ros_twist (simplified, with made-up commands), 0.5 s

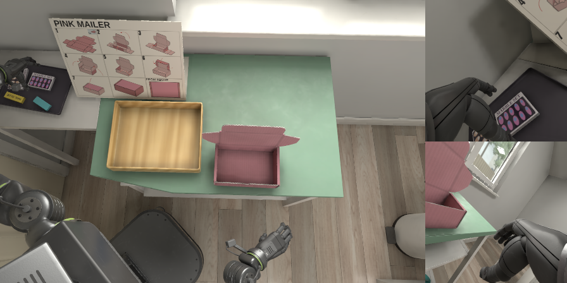R 481 -236 849, 45 7 -89, 87 -23 43, 55, tips 13 6 104, 17 73 105, 4 74 106, -11 74 102, -23 74 92. L 232 761 843, 5 4 -100, -82 -56 -6, 81, tips 13 10 103, 20 -89 104, 5 -89 105, -8 -33 56, -18 -33 50. Base. Camera 349 -101 1829, 19 21 -96, 73 -69 0

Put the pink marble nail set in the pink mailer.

right_twist: {linear: {x: 0.000, y: 0.000, z: 0.000}, angular: {x: 0.00, y: 0.00, z: 0.00}}
right_gripper: {position: 0.054}
right_thumb: {thumb_x: 0.000, thumb_y: 0.000, thumb_z: 0.000}
right_index: {index_x: 0.000, index_y: 0.000, index_z: 0.000}
right_middle: {middle_x: 0.000, middle_y: 0.000, middle_z: 0.000}
right_ring: {ring_x: 0.000, ring_y: 0.000, ring_z: 0.000}
right_little: {little_x: 0.000, little_y: 0.000, little_z: 0.000}
left_twist: {linear: {x: 0.015, y: -0.003, z: -0.064}, angular: {x: -0.07, y: 0.09, z: -0.02}}
left_gripper: {position: 0.072}
left_thumb: {thumb_x: -0.001, thumb_y: -0.019, thumb_z: 0.001}
left_index: {index_x: 0.000, index_y: 0.011, index_z: 0.002}
left_middle: {middle_x: -0.001, middle_y: 0.011, middle_z: 0.001}
left_ring: {ring_x: 0.000, ring_y: 0.000, ring_z: 0.000}
left_little: {little_x: 0.000, little_y: 0.000, little_z: 0.000}
cmd_vel: {linear: {x: 0.000, y: 0.000}, angular: {z: 0.000}}
